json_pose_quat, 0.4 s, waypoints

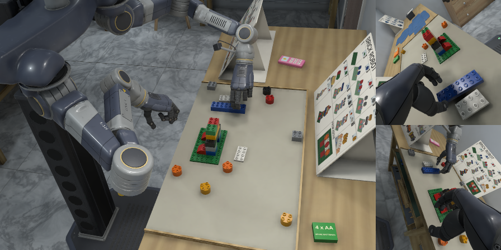R 276 -3 136, 0 0 -100, 77 64 0, 43, tips 15 18 124, 24 75 125, 6 76 125, -10 41 66, -22 39 59. L 483 232 57, 0 0 -100, 1 100 0, 44, tips 15 -17 124, 23 -76 126, 7 -76 125, -10 -40 66, -22 -39 59. Base. Camera 667 -897 976, -24 71 -67, 97 24 -9
{"right": {"position": [0.276, -0.003, 0.136], "rotation": [0.001, 0.423, 0.906, 0.001], "gripper": 0.043, "thumb": [0.015, 0.018, 0.124], "index": [0.024, 0.075, 0.125], "middle": [0.006, 0.076, 0.125], "ring": [-0.010, 0.041, 0.066], "little": [-0.022, 0.039, 0.059]}, "left": {"position": [0.483, 0.232, 0.057], "rotation": [0.002, -0.006, -1.000, 0.000], "gripper": 0.044, "thumb": [0.015, -0.017, 0.124], "index": [0.023, -0.076, 0.126], "middle": [0.007, -0.076, 0.125], "ring": [-0.010, -0.040, 0.066], "little": [-0.022, -0.039, 0.059]}, "base": [0.000, 0.000, 0.000]}

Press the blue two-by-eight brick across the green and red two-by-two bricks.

{"right": {"ring": [-0.010, 0.040, 0.066]}, "left": {"position": [0.482, 0.231, 0.031], "little": [-0.021, -0.039, 0.059]}}
